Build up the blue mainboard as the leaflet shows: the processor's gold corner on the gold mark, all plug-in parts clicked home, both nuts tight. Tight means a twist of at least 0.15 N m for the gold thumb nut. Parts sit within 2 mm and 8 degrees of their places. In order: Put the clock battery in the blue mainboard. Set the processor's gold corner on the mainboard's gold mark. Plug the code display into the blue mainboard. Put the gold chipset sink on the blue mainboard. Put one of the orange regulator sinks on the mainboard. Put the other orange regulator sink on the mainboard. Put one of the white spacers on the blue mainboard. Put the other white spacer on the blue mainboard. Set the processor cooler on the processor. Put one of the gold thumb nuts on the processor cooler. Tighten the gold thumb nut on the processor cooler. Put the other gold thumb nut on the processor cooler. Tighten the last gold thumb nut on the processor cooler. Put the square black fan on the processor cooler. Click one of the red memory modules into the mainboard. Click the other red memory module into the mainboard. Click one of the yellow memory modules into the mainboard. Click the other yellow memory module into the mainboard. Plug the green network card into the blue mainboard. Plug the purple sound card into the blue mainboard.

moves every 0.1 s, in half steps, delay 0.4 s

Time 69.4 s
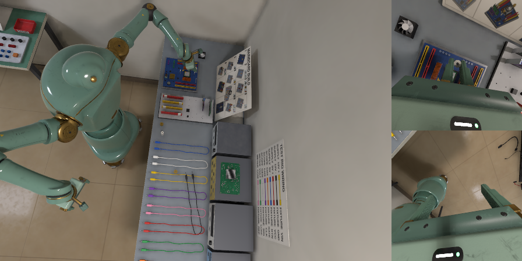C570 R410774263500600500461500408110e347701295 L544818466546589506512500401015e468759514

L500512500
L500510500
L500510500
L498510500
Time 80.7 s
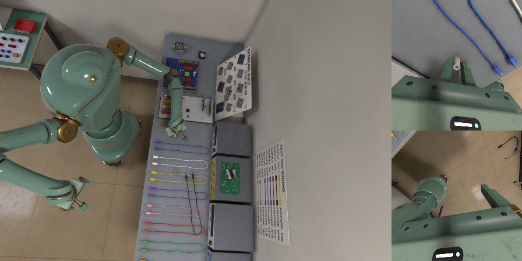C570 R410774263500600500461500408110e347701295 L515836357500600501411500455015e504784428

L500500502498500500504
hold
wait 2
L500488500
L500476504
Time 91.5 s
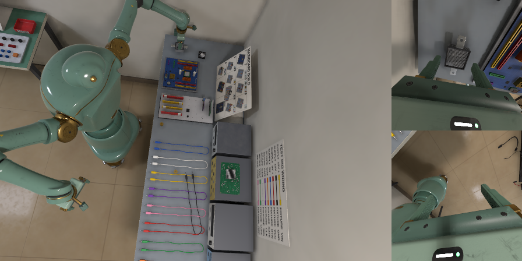C570 R410774263500600500461500408110e347701295 L516826520500600500501500400074e449745520

L500528500
L498520500
L500512500
hold
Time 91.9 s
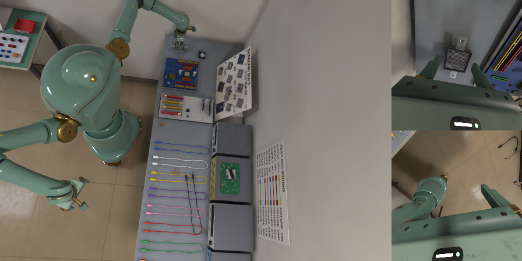C570 R410774263500600500461500408110e347701295 L516830520500600500501500400074e450746520

hold
L498500502500500500477
hold
L500498500
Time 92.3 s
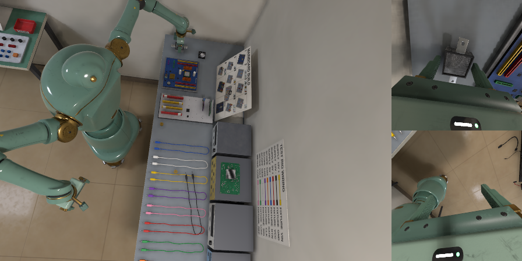C570 R410774263501600500461500408110e347701295 L516835520500600500501500400074e452748520

hold
hold
L498498500500500500492
hold
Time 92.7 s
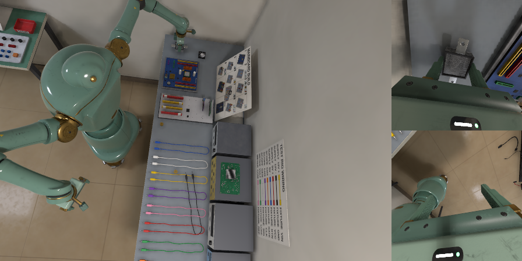C570 R410774263501600500461500408110e347701295 L516835521500600500501500400057e452748520

L500498500
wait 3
L498486500
L498470500
L500444500
L500418500500502500500e476484502
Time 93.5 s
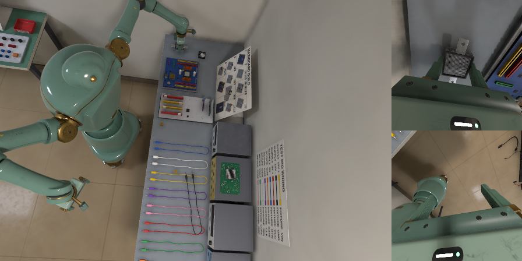C570 R410774263500600500461500408110e347701295 L517835521500600500501500400058e452748520

L502402496e474484503
L503396490500502500500
L509404467
L514420442500502502500
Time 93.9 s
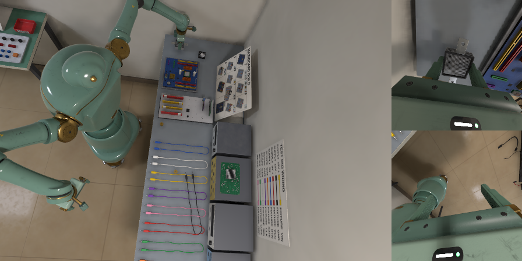C570 R410774263500600500461500408110e347701295 L516827521500600500500500400058e450746520

L522448419
L528474403500502500500
L530490396498504500500
L529496394498504500500
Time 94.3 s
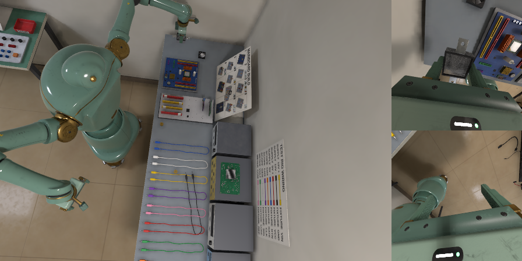C570 R410774263500600500461500408110e347701295 L518806516500600501499501400058e446741520

L529500394
L528506397500502500500
L526524403
L524544415498502498500
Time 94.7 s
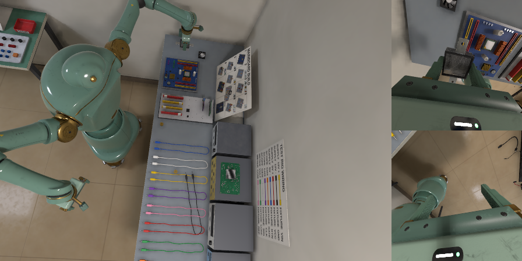C570 R410774263500600500461500408110e347701295 L524801495500600501497501400058e454743518

L516566438498502498500
L508578463500502500500
L503568486500502500500
L500552496
